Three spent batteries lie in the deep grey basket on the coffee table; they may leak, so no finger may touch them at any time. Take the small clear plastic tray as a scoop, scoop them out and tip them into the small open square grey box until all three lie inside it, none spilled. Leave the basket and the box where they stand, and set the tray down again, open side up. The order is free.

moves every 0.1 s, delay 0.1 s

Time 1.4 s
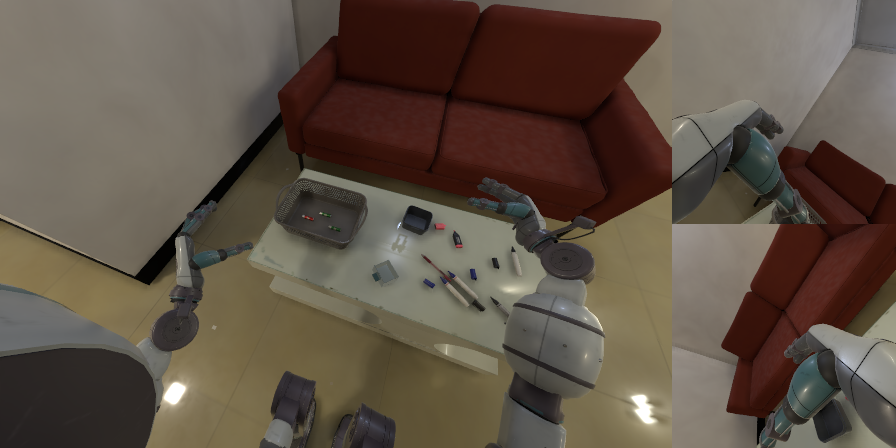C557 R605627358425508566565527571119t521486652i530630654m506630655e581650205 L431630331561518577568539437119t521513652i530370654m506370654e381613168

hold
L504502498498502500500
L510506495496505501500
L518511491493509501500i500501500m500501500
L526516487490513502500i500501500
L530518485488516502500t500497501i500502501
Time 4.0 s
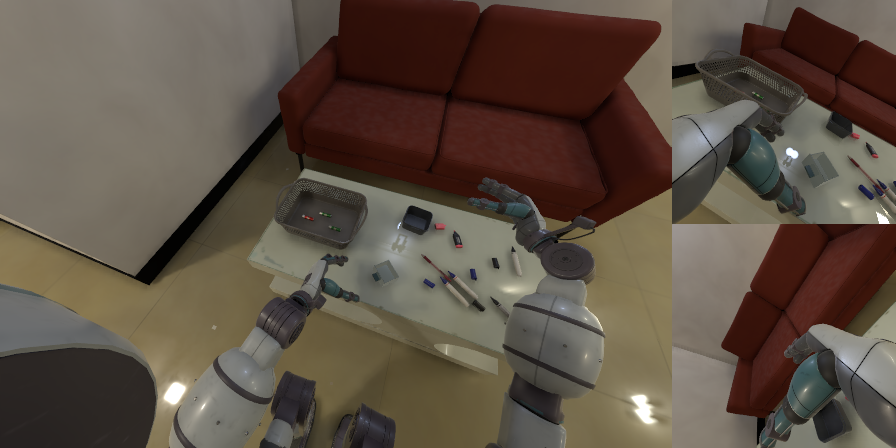C557 R605627358425508566565527571119t521486652i530630654m506630655e581650205 L510671310577563512525488404103t522502655i530378656m506379655e413638181

L501500499m500498500e467499524
L500500500e468499525
L500500500e470498526
Le470497527
L504501500501499500500i500501500m500501500e478499525
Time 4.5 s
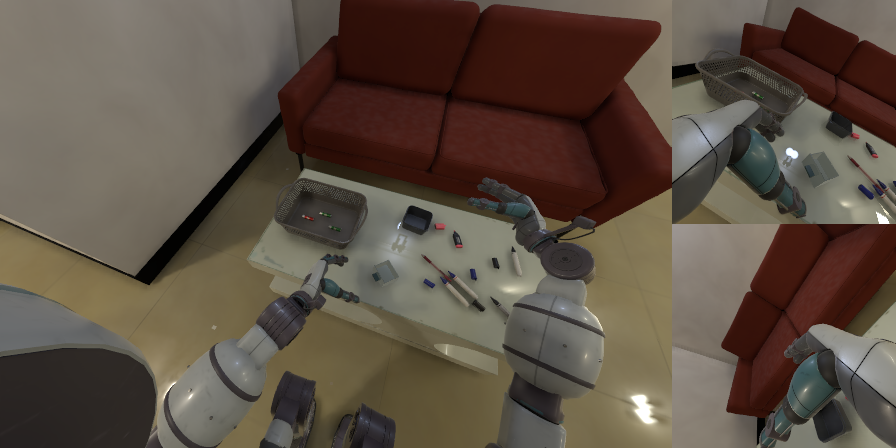C557 R605627358425508566565527571119t521486652i530630654m506630655e581650205 L510671310577563512525488404108t522506654i530378655m506377655e397638193

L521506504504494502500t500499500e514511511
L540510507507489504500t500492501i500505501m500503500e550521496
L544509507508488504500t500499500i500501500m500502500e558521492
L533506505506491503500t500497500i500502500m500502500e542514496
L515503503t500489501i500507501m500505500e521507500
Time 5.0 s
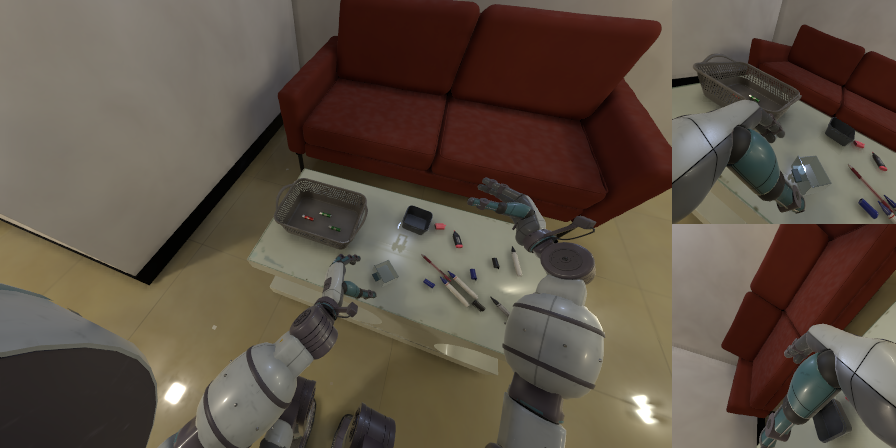C557 R605627358425508566565528571119t521486652i530630654m506630655e581650205 L523675313571564528538498407102t522503654i530381655m506380654e406643197

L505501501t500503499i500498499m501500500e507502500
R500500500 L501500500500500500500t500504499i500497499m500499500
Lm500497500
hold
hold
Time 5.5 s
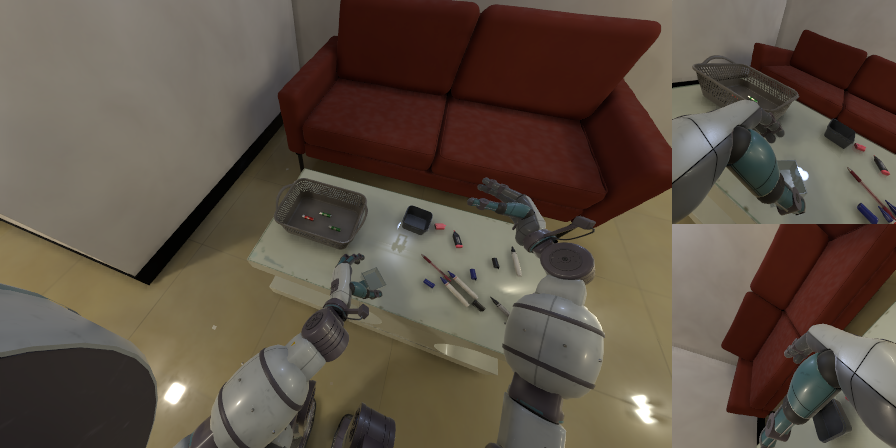C557 R605627358425508566565527571119t521486652i530630654m506630655e581650205 L526675314570564531540500408103t522504653i530380654m506380655e412645197

L501505499i500501500e495501506
L503511499500501500500t500497501i500503501m500501500e492501510
R500500500 L505519499500502500500t500499500i500502500e495502509
L506522499500502500500t500496500i500504500m500505500e499502506
L506523499t500494499i500506500m500505500e497502510
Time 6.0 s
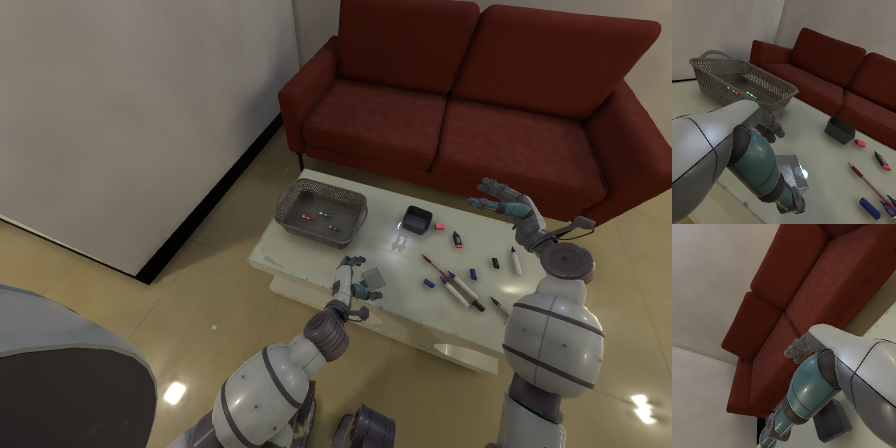C557 R605627358425508566565527571119t521486652i530630654m506630655e581650205 L528680313571564529538500408100t522502654i530382655m506381654e411645199

L504520501t500491500m500506500e493502516
L503516502t500490500i500507500m500507500e495502514
L502511501t500489500i500508500m500509500
L502506500t500490500i500510500m500510500
Lt500491500i500510500m500511500
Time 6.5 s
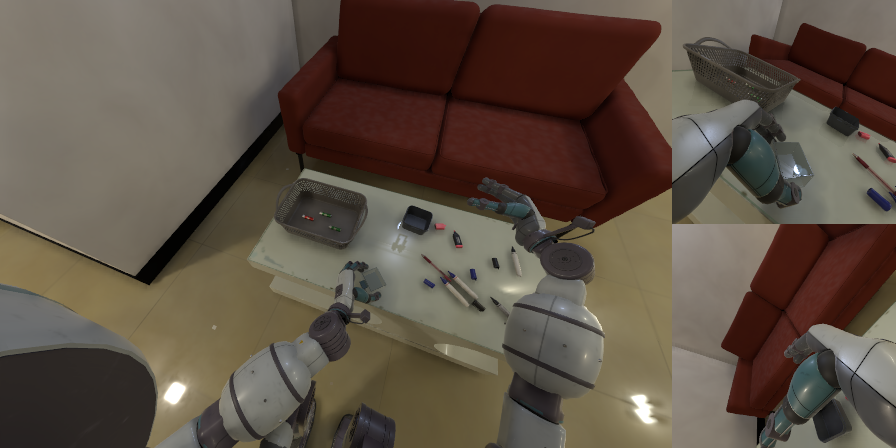C557 R605627358425508566565527571119t521486652i530630654m506630655e581650205 L529689314571564529538500407076t522489654i529393655m506392655e409646204

Lt500492500i500511500m500511500
Lt500499500i500501500m499500500
Lt500494499i500502499m500499499
Lt500487498i500504499m500500499
Li500507499m500503499
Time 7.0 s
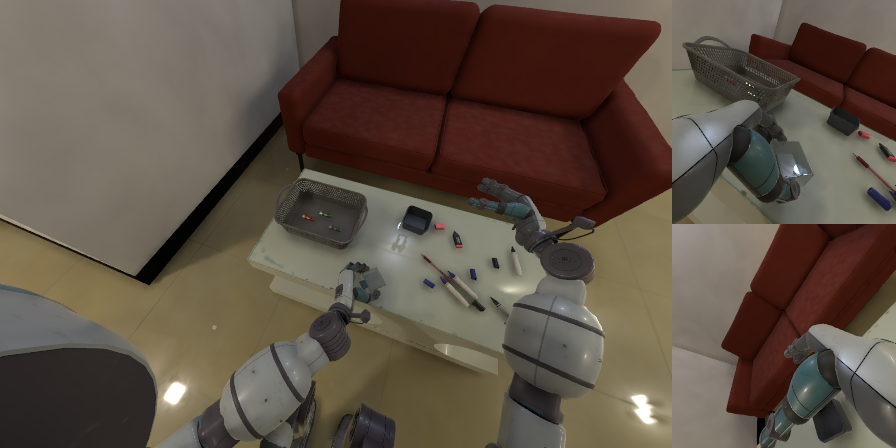C557 R605627358425508566565527571119t521486652i530630654m506630655e581650205 L529689314571564529538500407065t522483653i530399654m506398654e410647204

L500498500500501500500t501487499i500511500m500507500
L500490501500502501500i500511499
L499479502500504502500t501487499
L499465503499507503500e476499531
L498457504498509504500e471499542
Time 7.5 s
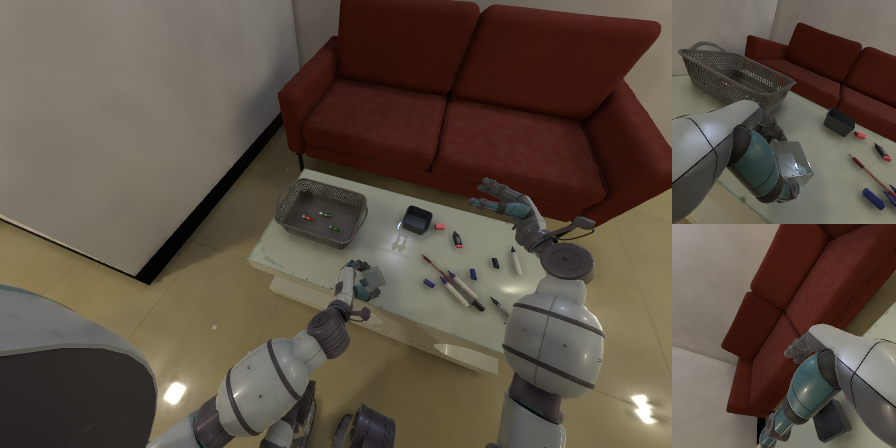C557 R605627358425508566565527571119t521486652i530630654m506630655e581650205 L529684314571566526535500406062t522483653i530401654m506400655e407646207

L498461504499508504500e476499539
L500472503499506502500e485499527
L500486501499504501500
L500495500
L500499500
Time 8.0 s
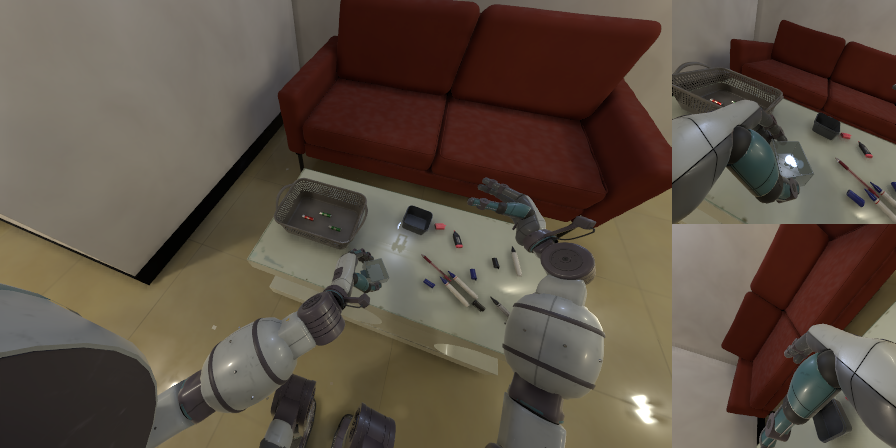C557 R605627358425508566565527571119t521486652i530630654m506630655e581650205 L529670315570569517524500403062t522483653i530401654m506400655e398646222

hold
hold
hold
L497496504501503501500
L494491510501507503500
L490485517500513506500
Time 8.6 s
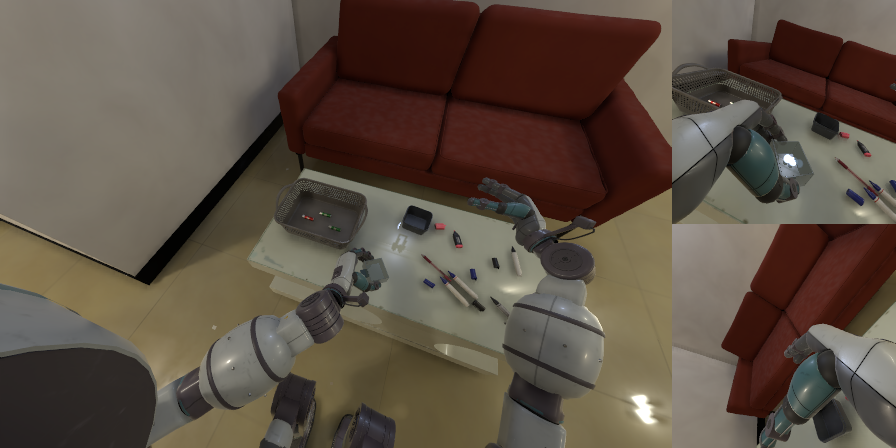C557 R605627358425508566565527571119t521486652i530630654m506630655e581650205 L528668316570570516522501402062t522483653i530401654m506400655e397645224

L488482520500516508500
L487479523500518509500
L487478523500519508500
L487479525500519508500e466461577
L486481525501519508500
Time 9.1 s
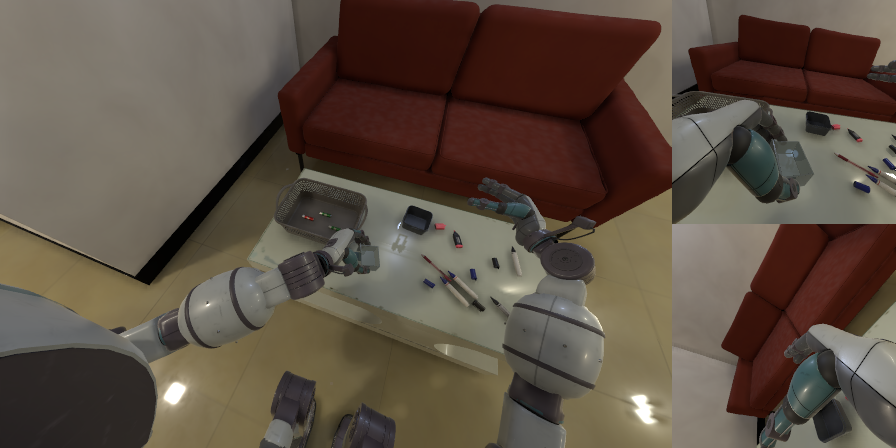C557 R605627358425508566565527571119t521486652i530630654m506630655e581650205 L522659326562578498494502400062t522483653i530401654m506400655e381636254

L486483526502519509500
L485485526502519508500
L485487528502519508500
L484489529503518507500
L483491530504518507500
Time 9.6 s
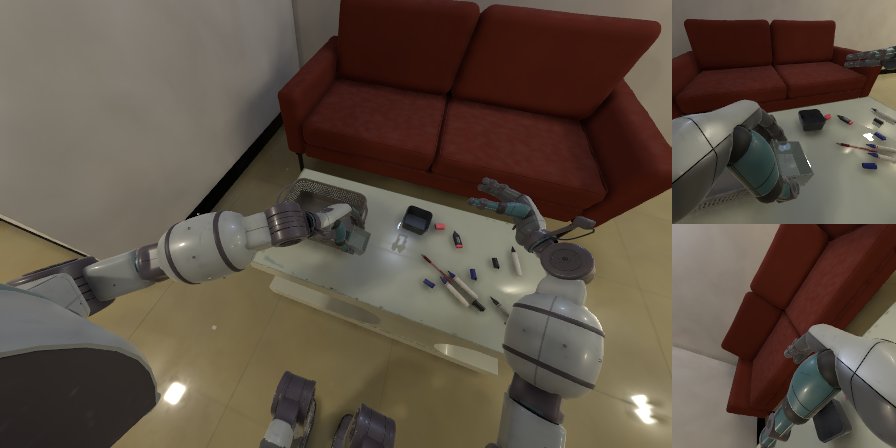C557 R605627358425508566565527571119t521486652i530630654m506630655e581650205 L515652338547587483462503407062t522483653i530401654m506400655e369615285

L482493530505519507500
L482494532505519507500
L482495532505518506500
L482496531505518506500
L483496530506518506500
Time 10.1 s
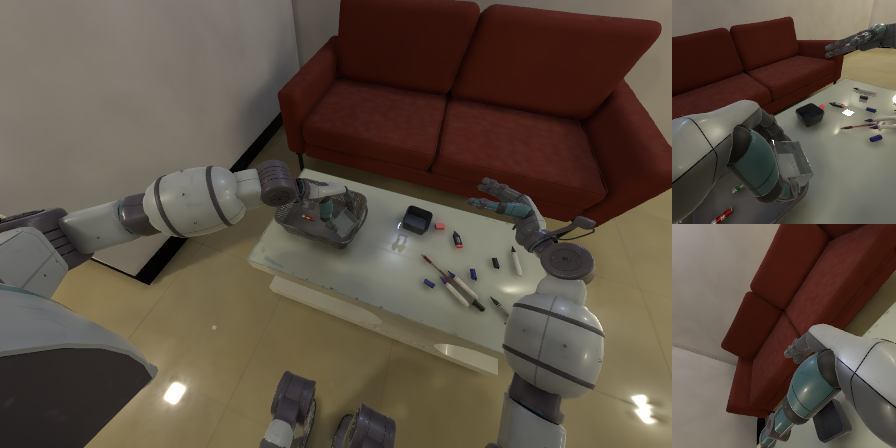C557 R605627358425508566565527571119t521486652i530630654m506630655e581650204 L505650353530593479435504424062t522483653i530401654m506400655e365596301

L484497529506518506500
L484498528506518506500
L484499526506518506500
L485499525507518505500
L487500523508518504500
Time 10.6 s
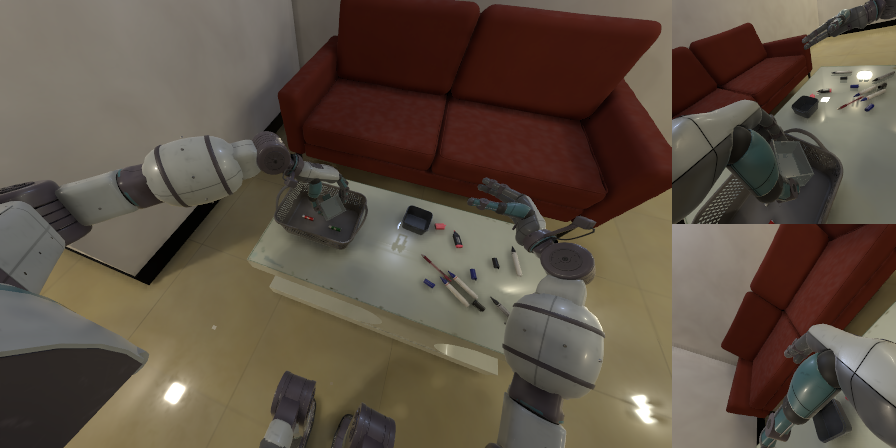C557 R605627358425508566565527571119t521486652i530630654m506630655e581650205 L496648367514597482414503449062t522483653i530401654m506400655e366587310

L487501523508518503500
L487502521508518503500
L487502520508518503500
L488503518508518502500
L488504518509518501500
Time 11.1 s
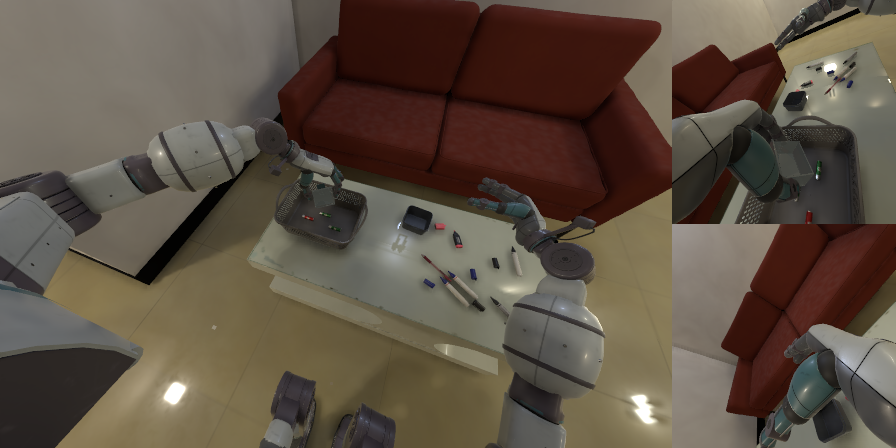C557 R605627358425508566565527571119t521486652i530630654m506630655e581650205 L489649378505600492402503479062t522483653i530401654m506400655e369586314

L487505517509518501500
L487505516509518501500e505499505
L488505515508518501500e505498506
L488505515509518501500
L487505514509517501500
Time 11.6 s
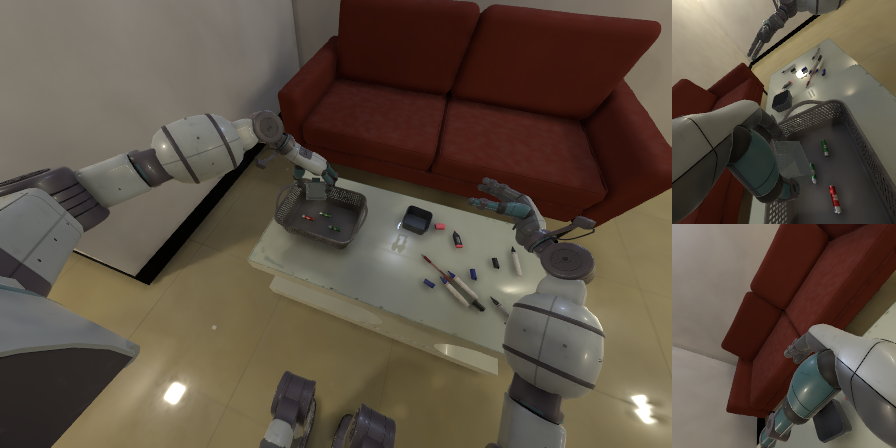C557 R605627358425508566565527571119t521486652i530630654m506630655e581650205 L483652387504600506401504511062t522483653i530401654m506400655e372586316

L487504513508517501500
L489504510506514501500
L493503508505509501500
L497502504503504501500
hold
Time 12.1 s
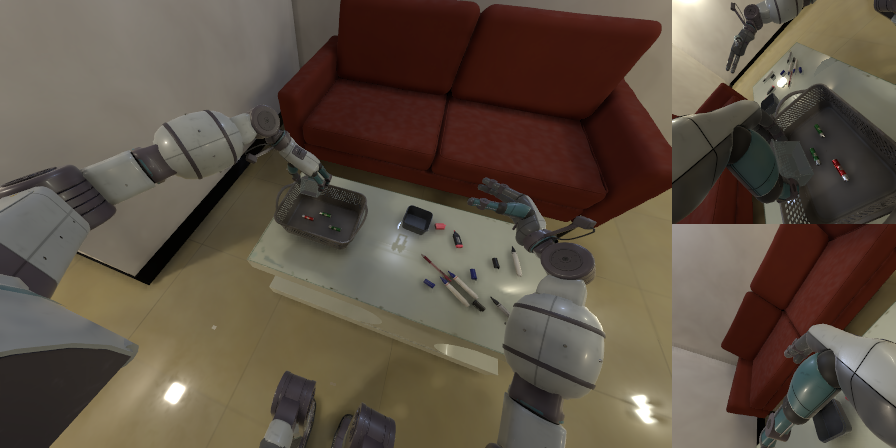C557 R605627358425508566565527571119t521486652i530630654m506630655e581650204 L478653392506598516406500534062t522483653i530401654m506400655e374586318

hold
L498506498503500499500t502482498i500510499m500506498
L497514497508500497500t503476497i499514499m501508498
L494525494513501495500t503476496
L493530493517501493500t502475496i500516498m500509498
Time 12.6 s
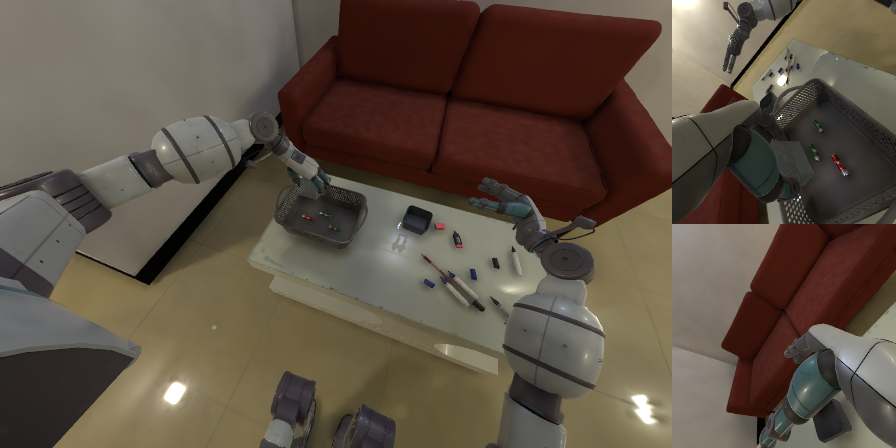C557 R605627358425508566565527571119t521486652i530630654m506630655e581650205 L477657392508597523406500534061t523482653i529401654m506401654e372587316

L491535491519500493500e476506471
L491536491520500493500t501476496e479506472
L492535492518500493500
L493534493516500493500t500477496i500515498
L495530495512500495500t500479497i500514499m501508499
